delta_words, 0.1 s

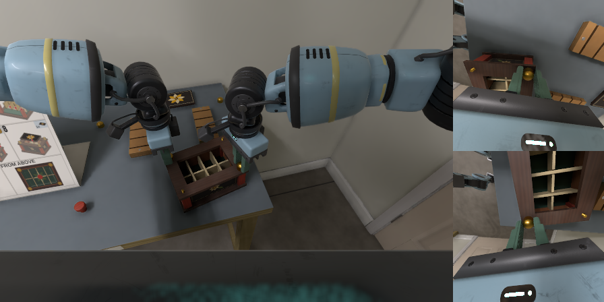R 38 443 334, 0 100 0, -53 1 85, 22. L -156 448 361, -1 100 0, -31 -1 95, 23. Base. Head 0 50. Camera 542, 0 77 64, 100 0 0

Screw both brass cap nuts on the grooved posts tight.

R left 2 away 1 cw 6 tipleft 1 close 3 L right 2 near 2 cw 24 close 4 B500500500 E501500
